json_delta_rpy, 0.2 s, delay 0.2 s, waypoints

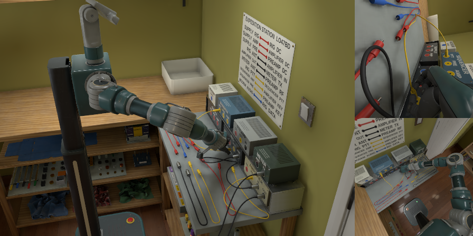R 614 -129 37, 64 7 -77, -4 100 5, 3, tips 17 34 107, 18 57 109, 6 46 62, -11 44 55, -22 42 50. Base. Camera 72 -1411 1031, 19 84 -51, 97 -23 -1

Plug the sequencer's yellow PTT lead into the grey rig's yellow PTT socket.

{"arm": {"position": {"x": 1.0, "y": -0.5, "z": 0.2}, "grip": 0.00, "thumb": {"thumb_x": 1.3, "thumb_y": 12.1, "thumb_z": -6.9}, "index": {"index_x": 2.2, "index_y": -11.0, "index_z": -7.0}, "middle": {"middle_x": 0.0, "middle_y": -0.8, "middle_z": 0.2}, "ring": {"ring_x": 0.6, "ring_y": 0.0, "ring_z": 0.8}, "little": {"little_x": 0.6, "little_y": 0.0, "little_z": 0.4}}, "base": {"forward": 0.1, "left": 0.0, "turn_left": 0.0}}
